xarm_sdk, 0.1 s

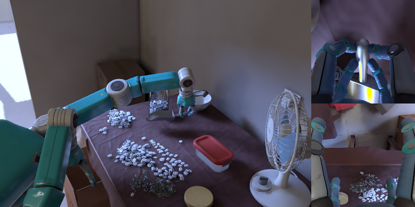R 349 65 161, 0 0 -100, 0 100 0, 126, tips 0 -73 123, 72 0 123, 0 72 123, -72 0 123. L 566 692 69, 0 25 -97, 93 -35 -9, 23, tips 0 18 122, 21 0 123, 0 -19 123, -18 0 122. Camera 812 -530 849, -27 82 -51, 95 31 1
right.set_servo_cartesian([349.3, 64.9, 161.5, 180.0, -0.2, -180.0])
right.set_gripper_position(850)
right.move_thumb(0.0, -72.5, 123.2)
right.move_index(72.4, 0.0, 123.3)
right.move_middle(0.0, 72.4, 123.3)
right.move_ring(-72.4, 0.0, 123.3)
left.set_servo_cartesian([566.0, 691.8, 68.8, -174.8, -13.6, 68.5])
left.set_gripper_position(158)
left.move_thumb(0.0, 17.7, 122.1)
left.move_index(20.9, 0.0, 122.7)
left.move_middle(0.0, -19.1, 122.9)
left.move_ring(-18.3, 0.0, 122.3)

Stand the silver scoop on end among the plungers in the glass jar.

left.set_servo_cartesian([563.9, 687.5, 90.3, -180.1, -15.9, 67.8])
left.set_gripper_position(59)
left.move_thumb(0.0, -1.8, 111.4)
left.move_index(-9.1, 0.0, 103.7)
left.move_middle(1.0, 11.9, 102.9)
left.move_ring(9.6, 0.0, 105.1)
